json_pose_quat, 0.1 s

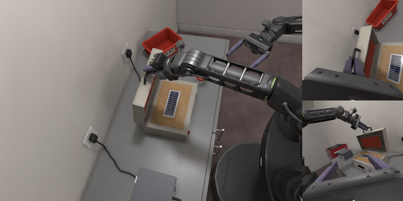R 369 -302 1082, 53 84 -12, 84 -54 -8, 110. L 717 -91 1172, 73 -21 -65, -67 -4 -74, 10. Camera 454 381 1865, 26 -42 -87, -94 -33 -12
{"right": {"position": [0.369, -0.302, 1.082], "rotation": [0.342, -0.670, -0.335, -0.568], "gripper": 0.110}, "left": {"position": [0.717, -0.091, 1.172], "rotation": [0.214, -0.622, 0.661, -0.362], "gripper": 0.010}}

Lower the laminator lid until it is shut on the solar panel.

{"right": {"position": [0.369, -0.302, 1.083], "rotation": [0.341, -0.670, -0.335, -0.568]}, "left": {"position": [0.665, -0.093, 1.160], "rotation": [0.198, -0.631, 0.664, -0.350], "gripper": 0.000}}
